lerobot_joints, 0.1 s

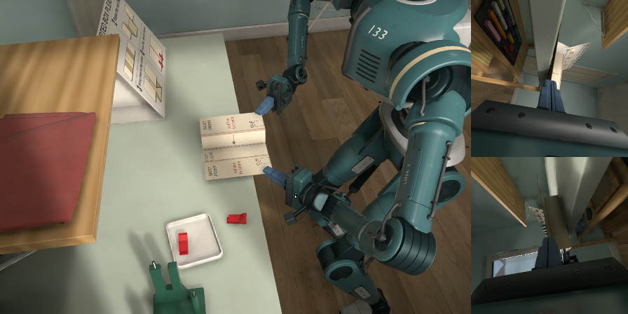R joints 48 68 -110 124 -99 -42 -127, 349 -124 52, 66 75 -3, 0 -4 -100, 0. L joints 45 55 -112 115 -92 -46 -136, 356 76 6, 66 -75 -4, 0 -5 100, 0. Torso joints 359. Base. Camera 505 904 869, -5 -72 -69, -99 12 -4
{"right_j1.pos": 48.0, "right_j2.pos": 68.1, "right_j3.pos": -110.2, "right_j4.pos": 123.5, "right_j5.pos": -99.5, "right_j6.pos": -41.5, "right_j7.pos": -126.8, "right_grip.pos": 0, "left_j1.pos": 45.5, "left_j2.pos": 54.5, "left_j3.pos": -111.5, "left_j4.pos": 115.0, "left_j5.pos": -92.0, "left_j6.pos": -45.8, "left_j7.pos": -135.6, "left_grip.pos": 0, "t1.pos": 358.9, "forward.pos": 0.0, "left.pos": 0.0, "turn_left.pos": 0.0}

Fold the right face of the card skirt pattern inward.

{"right_j1.pos": 46.7, "right_j2.pos": 64.8, "right_j3.pos": -108.9, "right_j4.pos": 123.4, "right_j5.pos": -95.1, "right_j6.pos": -41.2, "right_j7.pos": -131.8, "right_grip.pos": 0, "left_j1.pos": 45.8, "left_j2.pos": 54.6, "left_j3.pos": -111.7, "left_j4.pos": 115.0, "left_j5.pos": -92.2, "left_j6.pos": -45.1, "left_j7.pos": -135.2, "left_grip.pos": 0, "t1.pos": 358.7, "forward.pos": 0.2, "left.pos": 0.0, "turn_left.pos": 0.0}
